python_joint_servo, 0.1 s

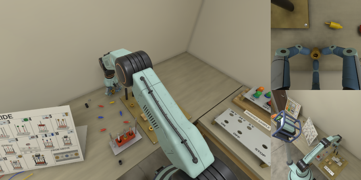R joints 2 56 61 0 56 -63, 631 -29 9, -1 0 -100, 49 87 -1, 36, tips 0 -26 132, 23 13 132, -23 13 132. Torso joints 278. Base. Camera 39 167 696, 56 -37 -74, -55 -84 0
arm.servo_j([0.043, 0.976, 1.063, 0.003, 0.974, -1.104])
arm.gripper.move(0.036)
arm.move_thumb(0.000, -0.026, 0.132)
arm.move_index(0.023, 0.013, 0.132)
arm.move_middle(-0.023, 0.013, 0.132)
torso.move(0.278)
base.move(0.000, 0.000, 0.000)

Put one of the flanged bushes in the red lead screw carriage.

arm.servo_j([0.044, 0.975, 1.065, 0.004, 0.973, -1.105])
arm.gripper.move(0.030)
arm.move_thumb(0.000, -0.021, 0.132)
arm.move_index(0.019, 0.011, 0.132)
arm.move_middle(-0.019, 0.011, 0.132)
